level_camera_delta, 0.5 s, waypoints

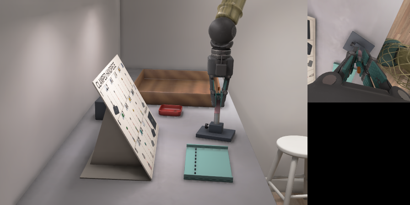R 222 367 1309, 0 100 0, 100 0 -7, 14. Camera 497, 0 28 96, 100 -2 0

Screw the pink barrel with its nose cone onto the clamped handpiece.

R499499498500500500513
